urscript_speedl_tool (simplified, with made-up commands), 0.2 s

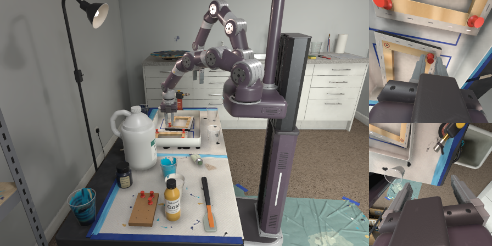R 83 409 1636, -1 100 1, -38 -1 93, 94. L -105 599 1369, -1 100 1, -100 -1 5, 25. Base. Camera 648, -1 41 91, 100 2 0

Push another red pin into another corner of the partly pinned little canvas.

right: speedl(in_tool([0.000, 0.000, 0.000, 0.00, 0.00, 0.00]), a=5)
right: rq_move(0)
left: speedl(in_tool([0.072, -0.025, -0.136, 0.00, 0.01, -0.04]), a=5)
left: rq_move(186)
set_base([0.000, 0.000, 0.00])
